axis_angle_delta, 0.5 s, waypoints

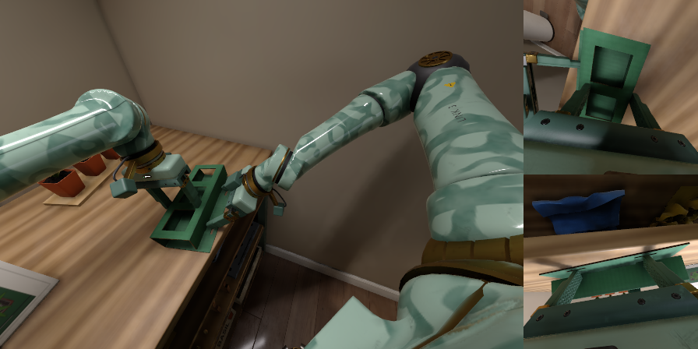R 496 -115 17, 49 55 -68, -75 66 0, 110. L 522 -34 53, -13 -16 -98, 64 74 -21, 71. Base. Camera 199 -46 381, 61 -41 -67, -56 -83 0

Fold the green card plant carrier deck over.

right position: -1.4 -1.6 0.1; rotation: -0.52 -0.56 -0.65 0.5
left position: -0.1 0.0 -0.1; rotation: 0.68 -0.69 0.25 0.2; gripper: 7.0
base: 0.0 0.0 0.0
